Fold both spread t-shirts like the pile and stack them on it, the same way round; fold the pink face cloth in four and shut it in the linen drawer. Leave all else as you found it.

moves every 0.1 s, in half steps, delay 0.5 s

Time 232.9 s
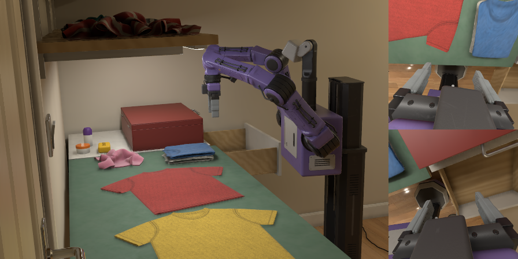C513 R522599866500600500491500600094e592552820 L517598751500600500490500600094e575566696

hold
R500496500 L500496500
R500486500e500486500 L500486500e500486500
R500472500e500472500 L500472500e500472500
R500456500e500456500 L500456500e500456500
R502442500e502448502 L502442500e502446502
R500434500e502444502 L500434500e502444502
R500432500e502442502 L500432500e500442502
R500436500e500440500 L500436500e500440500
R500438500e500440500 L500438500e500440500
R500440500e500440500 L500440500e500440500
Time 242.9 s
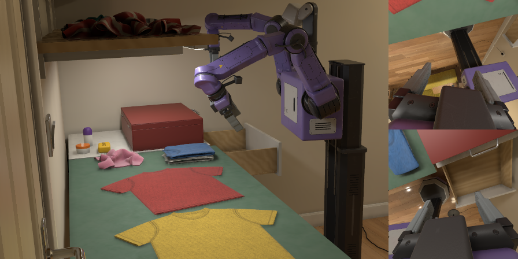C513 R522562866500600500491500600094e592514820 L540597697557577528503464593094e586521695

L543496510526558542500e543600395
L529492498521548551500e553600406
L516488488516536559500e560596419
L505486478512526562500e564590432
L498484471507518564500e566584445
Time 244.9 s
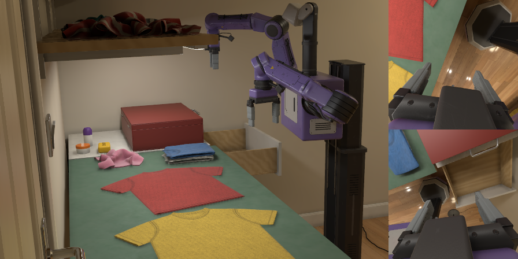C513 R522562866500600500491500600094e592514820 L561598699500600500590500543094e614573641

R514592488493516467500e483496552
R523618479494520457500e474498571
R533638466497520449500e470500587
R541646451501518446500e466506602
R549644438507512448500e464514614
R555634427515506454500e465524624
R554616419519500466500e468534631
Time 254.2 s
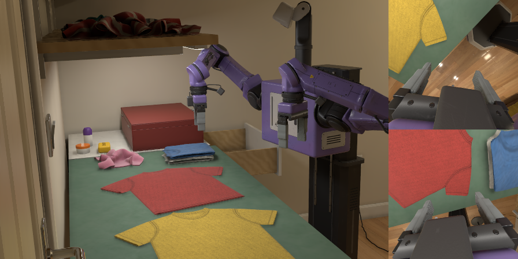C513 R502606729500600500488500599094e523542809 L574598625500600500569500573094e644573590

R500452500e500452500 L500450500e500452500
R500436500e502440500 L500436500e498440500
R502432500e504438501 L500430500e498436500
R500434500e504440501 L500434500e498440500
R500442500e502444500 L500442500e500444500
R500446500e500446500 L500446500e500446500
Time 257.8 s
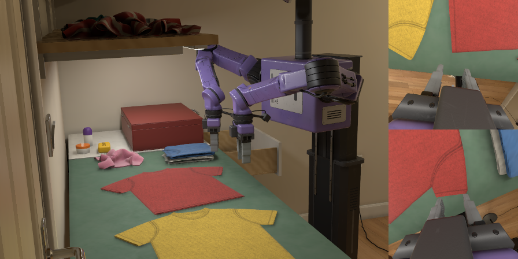C513 R517632736500600500510500600044e512537809 L538623661501600499479501598044e588543598

hold
hold
L500504500
hold
hold
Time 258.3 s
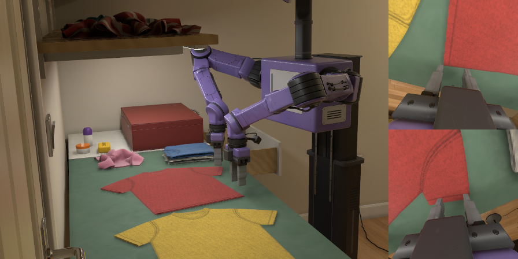C513 R521648737500600501513499599044e506543802 L534646664501600500460500592044e577556603

R500500500500502500500
R500502500 L500502500
L500504500
R500504500 L500506500
R500506500 L500506500
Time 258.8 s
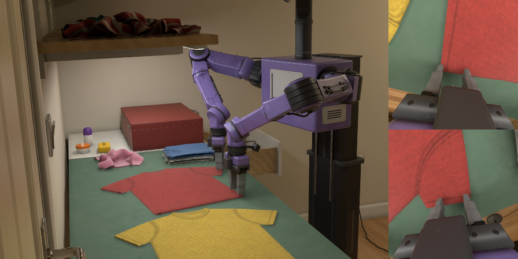C513 R521650737500600500513500599044e505544801 L533650665500600500459500591044e577557604

R500506500 L500506500
R502506500 L500506500
R500506500 L500506500
R500506500 L500508500
R500506500 L500508500
R500506500 L500508500
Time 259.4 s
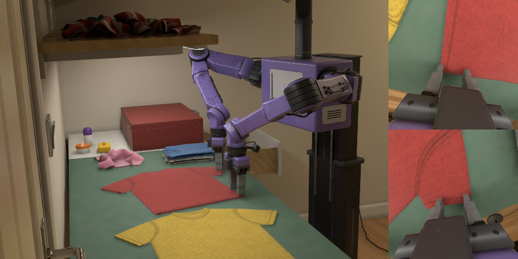C513 R521650737500600500514500599044e505544801 L533651665500600500459500591044e577557604

R500506500 L502506500
R500506500 L502506500
hold
hold
R500502500
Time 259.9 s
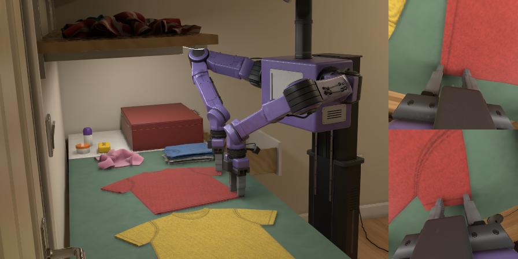C513 R521652737500600500514500599044e504545800 L533652664500600500459500591044e576558604

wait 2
R500502500500500500492 L500504502500500500492
R500502498 L499504504
R500504498500500500492 L497504506500500500495
R500504498 L497504506
R498504498500500500495 L497504508502500498494
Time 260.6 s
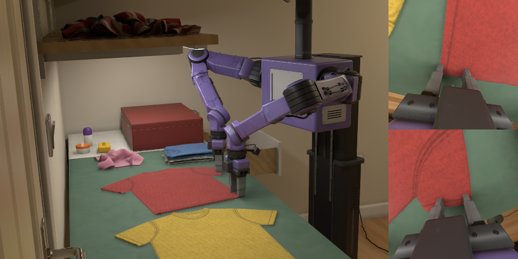C513 R521653737500600500514500599044e504545800 L533653664500600500459500591044e576558604

L497504508
R498504498500500500494 L497504508502500498494
R499504496 L497506508500500500500
R499504496500500500494 L497506508500500500495
L497504508
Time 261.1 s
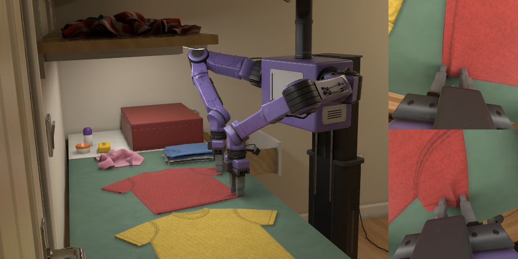C513 R521653736500600500514500599026e504545799 L533653665499600499459500591026e575558605

R498504498500500500495 L497504508502500500494
R499504496 L495504509
R499504496500500500496 L495506507500500500497
L495506509
L497504508
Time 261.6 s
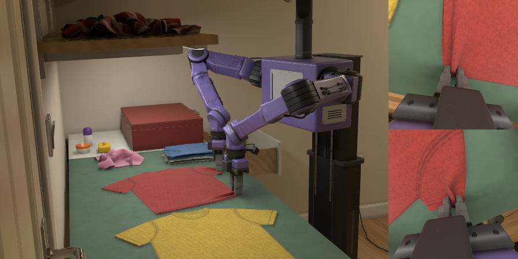C513 R521653736500600500514500599015e504545799 L533653666500600499459500591015e575558606

R499504496 L497504508
L497504508
L497506506
hold
hold
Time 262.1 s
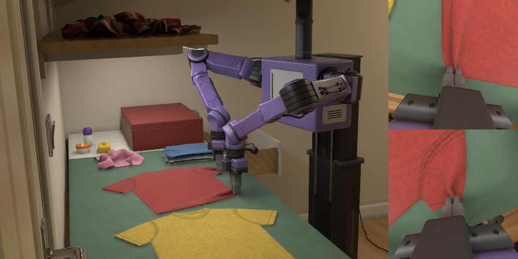C513 R521653735500600500514500599005e503545798 L532653668500600499459501591005e573558607

hold
R494488497498496498500 L496498499505500495500
R491472495499494496500 L494490499508500489500
R483456492499492496500 L490482497510500485500
R479444491499490494500 L489474494510500485495
R473438488499488494500e520478527 L489468492510500483500
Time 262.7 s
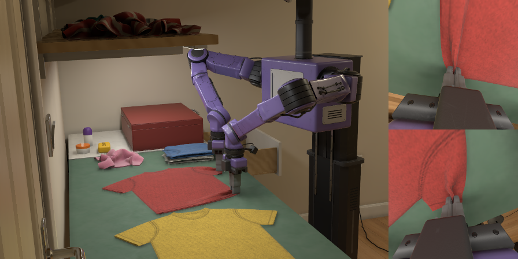C513 R521653735500600500514500599005e503545797 L532653668500600499459501591005e573558608

R466436485499486494500 L485468490509500481500
R456436482501486494500 L479468489509500481500
R447438476501486492500 L476468487509500479500
R439440473501484492500 L472470484511500479500
R432444468499484492500e500486488 L468470481511500477500e486510514
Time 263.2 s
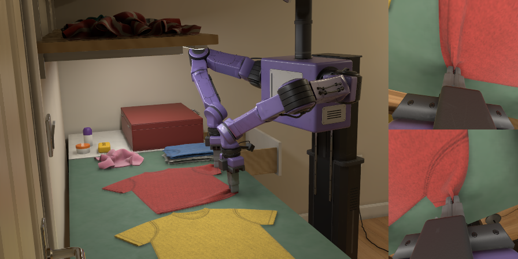C513 R518646734502600500509500600005e506541801 L530650668507600504459499591003e573557607

R424450465499484492500e493490477 L464474481511502477500
R416456462499484492500e486494468 L461478478511502475500
R411466459501484492500e480496455 L459482478511500475500
R413476460501484492500e477500448 L459486478511500477500
R436486469501488496500e483502459 L470490486508500485500
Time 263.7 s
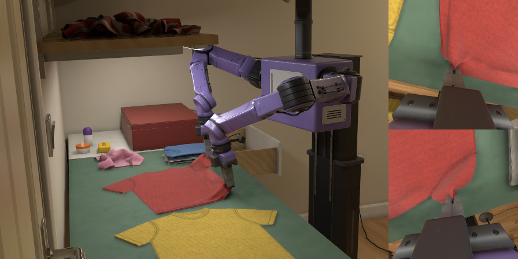C513 R510635730507600500500500600005e508537803 L526644666519598509458499591003e572557608

R464492481500492498495 L483494492
hold
hold
hold
hold
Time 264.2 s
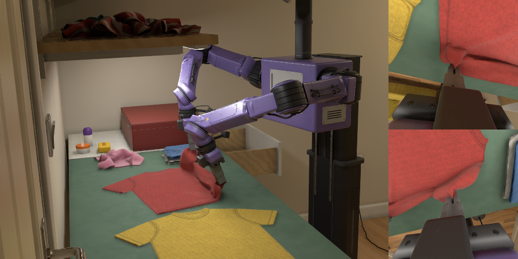C513 R493626723512599501489500599005e505536796 L519640662535592517459499591003e568560613

hold
hold
hold
hold
hold
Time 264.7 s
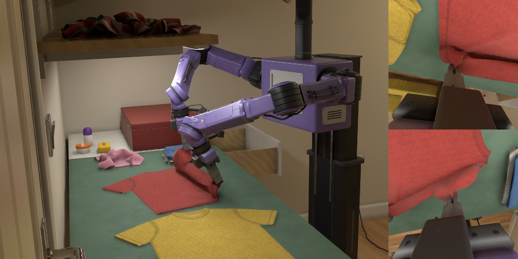C513 R489625721513599502486500599003e504536793 L517639661538590518459499591003e566561615

hold
hold
hold
hold
hold
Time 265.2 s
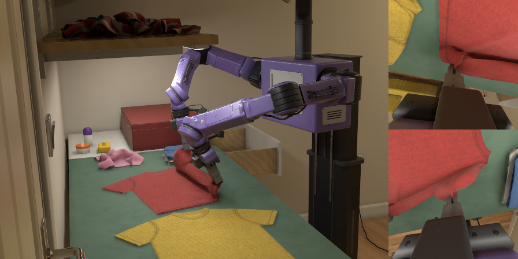C513 R489625721513599502486500599003e504536793 L517639661538590518459499591003e566561615

R502500502
R504500503 L504500501 B502500500
R507500505 L508500503 B504500500
R511500506 L511500506 B506500500
R515500508 L517502508 B508500500
R521500511 L521500511 B510500500
R524500513 L525500511 B511500500
R528500514 L528500514 B512500500
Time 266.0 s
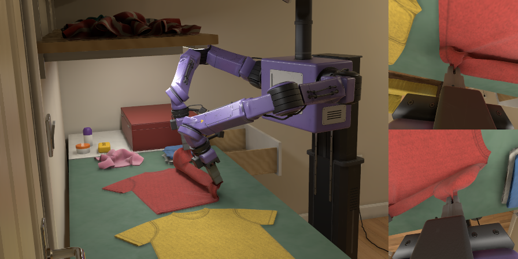C513 R489625721513599502486500599003e504536793 L517639661538591518459499591003e566561615

R530500516 L530500514 B514500500
R534500517 L534500517 B515500500
R534500517e509504525 L534500517e512498488 B516500500
R538500519 L538500519500500498500e512496488 B516500500
R538500519 L538498519e512496488 B516500500
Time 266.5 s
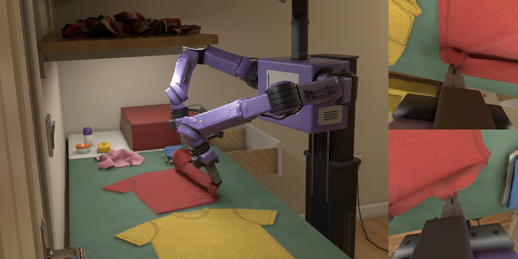C513 R488625721513599501486500599003e501535793 L516639660538591518459499591003e563560611

R540500520 L540500520e512496488 B516500500
R538500519 L540498520e512496488 B516500500
R538500519 L538500519e512496488 B516500500
R538500519 L536500517e507496493 B516500500
R536500517 L534500517e509494491 B515500500
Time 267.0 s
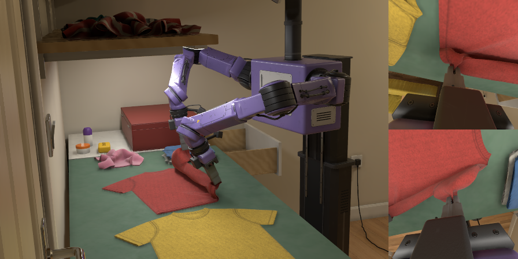C513 R487625720513599501486500599003e496536794 L515639660538591518459499591003e558558605

R532500517 L532500517e509496491 B513500500
R530500516 L530498516e509498491 B512500500
R528498514 L528498514 B511500500
R525498511 L525500511 B509500500
R519500509 L519500509 B507500500
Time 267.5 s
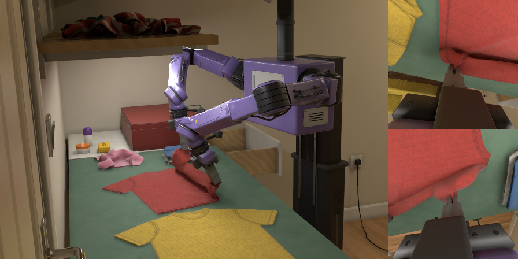C513 R487625720513599501486500599003e490536796 L515639660539590518459499591003e552557598

R515500508 L517500508 B506500500
R511500506
L508500503 B502500500
hold
hold
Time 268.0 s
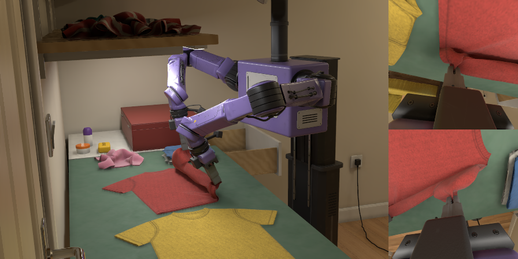C513 R488625720513599502486500599003e487537796 L515639660539590518459499591003e549557595

L500500500
hold
hold
R474500486500494498500 L489496494503500492500
R447502474501490496500 L478494487504500486500
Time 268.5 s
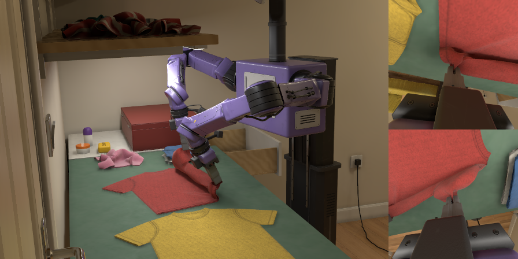C513 R488625721513599502486500599003e486538797 L516639660539590518459499591003e547556594

R424508463503486494500 L466498481507500481500
R415518460501484492500e462504436 L460504480509500477500
R415530460501482492500e461514434 L460510480511500477500
R420540463501484492500e462524436 L462514483511500477500
R428548468501484494500 L466518485511500477500
R437552471501484494500 L470522486509500479500
R445556474501484496500 L473524488509500479500
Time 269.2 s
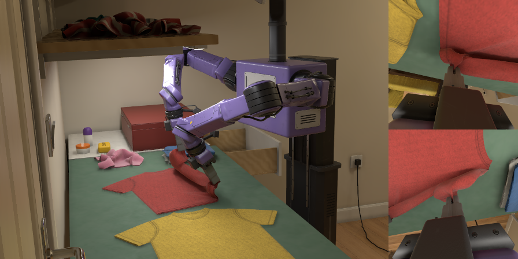C513 R482626718515599503482500598003e484536792 L514639659544588520459500591003e546557595

R453558477501486496500 L477526489509500481500
R462560483501486496500 L481526491509500481500
R468560485501488496500e481542459 L487526494508500483500
R477556491501488496500e485542466 L489524494506500485500
R483550492503490496500e488538470 L492522497506500487500
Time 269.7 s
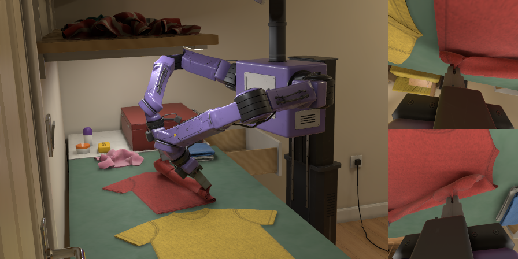C513 R466633711520598506471500596003e476540778 L506641655557578526459500591003e540563602

R491534495500492498500e493526481
R494520497
R498508500500498500500
hold
hold
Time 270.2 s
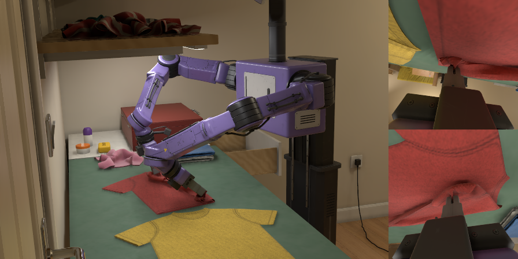C513 R458646707523597509462500592003e471549767 L502647654568567531459500591003e535572611

hold
R506482503500502502500 L500498500497498506500
R511466506497506504500 L502492500494498511500
R521452509497510506500 L502488500491498519500e517470462
R527446512497512508500 L504484501489500523500e520468458
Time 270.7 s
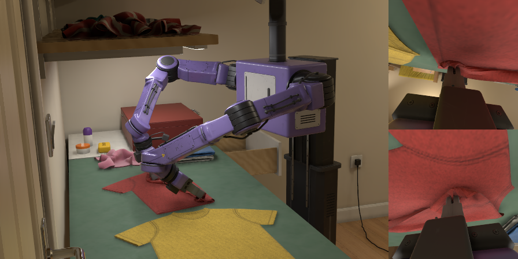C513 R457649707524597510459500591003e471551766 L502648653570565531459500591003e534574613

R534448515497514508500 L506482503489500525500
R538450517497516508500 L508480503489500525500
R544456520499518506500 L509480505488500527500
R548460521499518506500e522474547 L511482506488500527500
R551466523499518506500e523480550 L515482508489500525500
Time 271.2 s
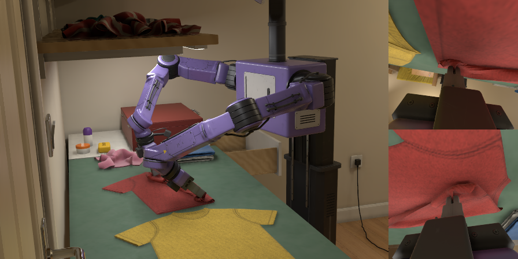C513 R459644708522597509463500593003e472548769 L502647653565570530458500591003e535571610

R555470524499518506500 L515484508490498525500
R555476524499516506500 L517484510491500523500
R554480522499516506500 L517488508491500521500
R538488515 L513490506
R523494509 L508496503497500508500
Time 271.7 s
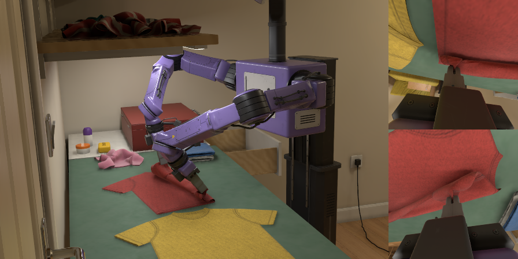C513 R467635711517598505474500596003e476541778 L504644654552582523459500591003e540564602

hold
L500500500
hold
hold
B499500500
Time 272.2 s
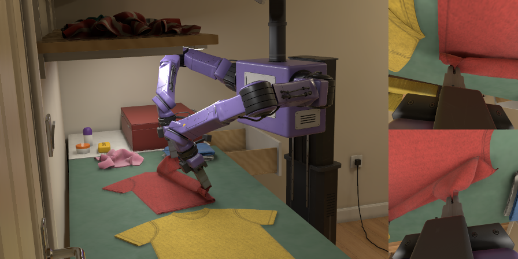C513 R477631715513599502484500599003e481537787 L507641656540590518459500591003e544557597

B490500500
L500500500 B476500500
B461500500
B454500499
B455500499
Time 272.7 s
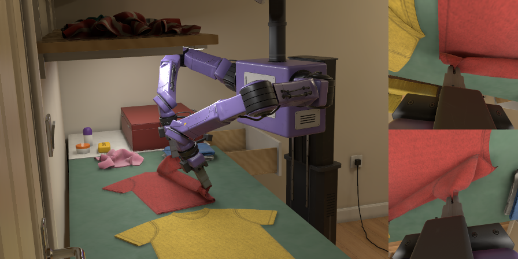C513 R478631715514599502484500599003e481537787 L507641656539590518458500591003e544557597

B465500500
R492504497500502498500 B481500500
hold
hold
hold
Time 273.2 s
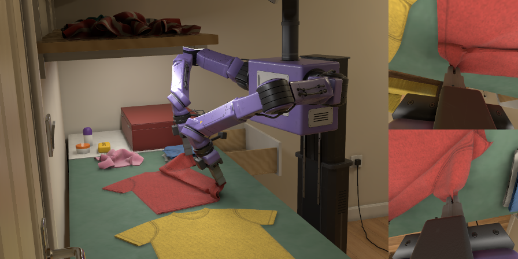C513 R493631723513599502484500599003e494537794 L522641664539590518459500591003e557557603

hold
hold
hold
hold
hold
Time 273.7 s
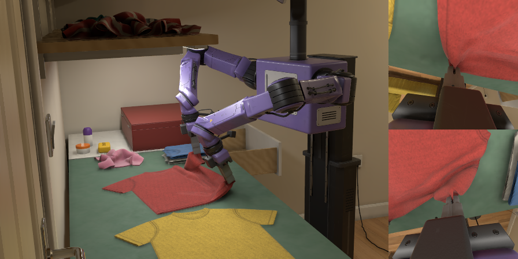C513 R498631726514599502485500599003e502537798 L527641666539590518459500591003e565557608

hold
hold
hold
hold
hold
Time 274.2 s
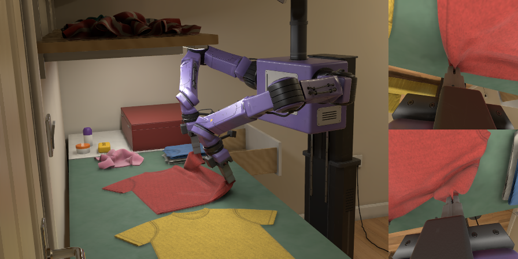C513 R499631726514599502485500599003e502537798 L528641667539590518459500591003e565557608

hold
hold
R517504506500504502500 L504502501497500506500
R533510511499510504500 L508506501494500511500
R546516517499514506500 L512510502492500515500
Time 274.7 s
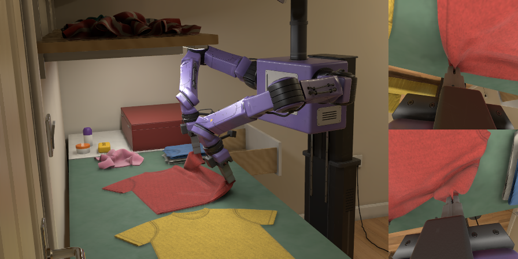C513 R499631726514599502485500599003e502537798 L528641667539590518459500591003e565557608

R552520517499516508500 L514512502491500519500
R554526520499518508500e506508513 L514514504491500521500
R554530518499520508500e504510515 L514516504491500523500
R552534517499520508500 L511518506491500523500
R550538519499520508500 L511520506489500523500
R548540519499518508500 L511522506489500523500
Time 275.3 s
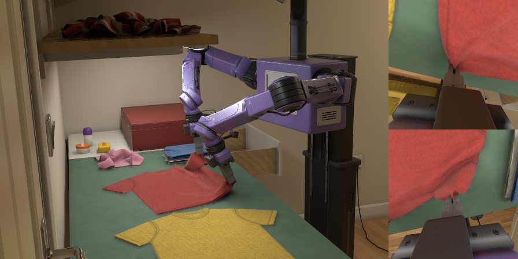C513 R502632728512599501489500599003e503537800 L529642667535592516459500591003e566556607

R544544518501516506500 L509522505489500523500e502494498
R538546515501514506500 L507524505491500523500
R533552513501512506500 L507526505491500521500
R527552512499510506500 L505526505491500521500
R523548511499510506500 L505524505492500517500
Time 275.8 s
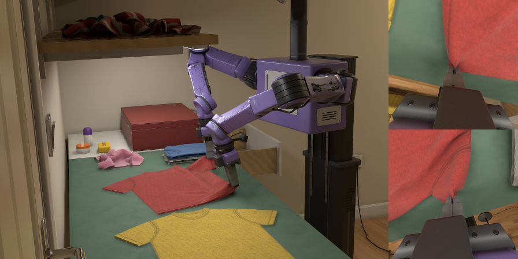C513 R514639732506600500503500600003e504539802 L531646668519598508459500591003e568553605

R517534508 L503516505494500513500
hold
L502504500
hold
hold
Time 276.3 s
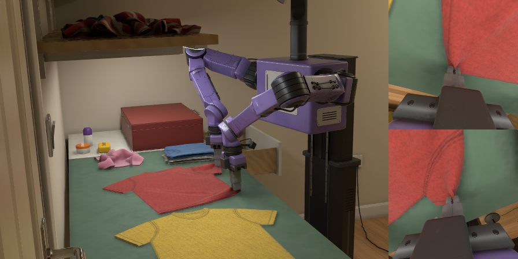C513 R521649735502600500512500599003e500542797 L533651669504600502459500591003e567553606

hold
hold
R502502502500500500511 L503500496500500500511
R501502504500500500525 L505502491500500500525
R499502504 L506502487
